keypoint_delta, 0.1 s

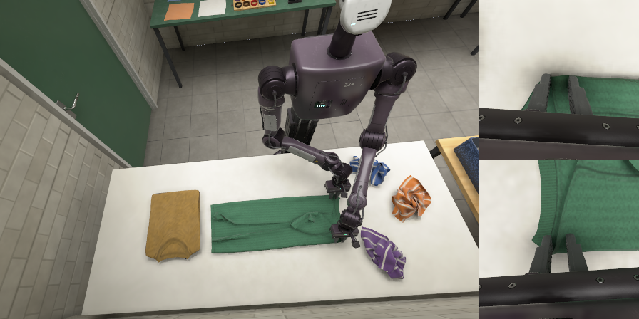R 397 1195 362, 2 96 -27, -100 0 -6, 18. L 384 1196 145, 1 96 -30, -100 -1 -6, 24. Base. Camera 2014, -8 89 45, 100 9 0

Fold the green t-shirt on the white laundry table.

R499504501497499499506499499 L501503500507502501495501500 B500500500
